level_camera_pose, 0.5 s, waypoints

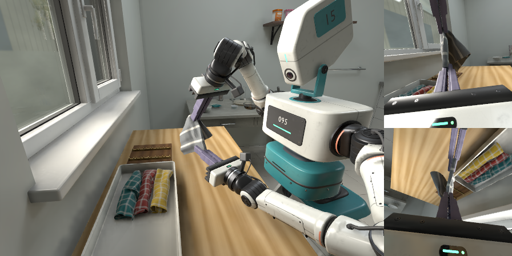R 10 212 697, -33 82 47, -81 0 -58, 3. L 21 332 680, -57 -15 81, 82 0 58, 4. Base. Camera 485, -1 34 94, 100 1 0
R503553424467582547419500442003 L505583420443485581582500558004 B500500500

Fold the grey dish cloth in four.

R501552424478592532418500443001 L507580415443506582582500557003
